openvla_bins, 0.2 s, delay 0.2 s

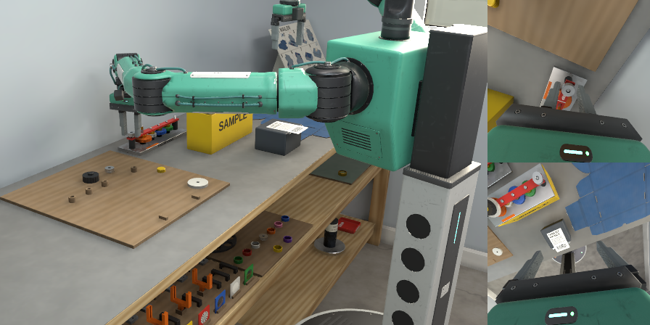R 140 -380 1764, -3 93 38, 69 -26 68, 110. L -348 -94 1709, -3 92 39, -96 -14 26, 35. Base. Camera 1496, 3 -93 -38

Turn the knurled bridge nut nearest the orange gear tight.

128 128 128 128 128 128 255 128 128 128 128 131 129 0 128 128 128
